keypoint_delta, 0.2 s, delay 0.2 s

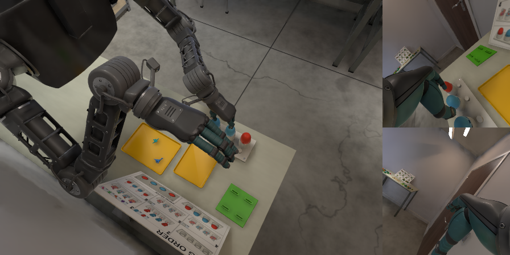R 2 474 198, 43 87 -26, 73 -50 -46, 96, tips 15 -12 123, 21 106 124, 4 106 125, -13 107 122. L 59 840 442, 4 100 8, -83 -1 55, 33, tips 15 -14 125, 15 -80 126, 6 -44 74, -10 -40 66. Base. Camera 995, -6 89 45, 100 7 0

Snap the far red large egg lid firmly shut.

R500500500 L483554414560460597567461590t500500500i500500500m500500500r500500499 B500500500
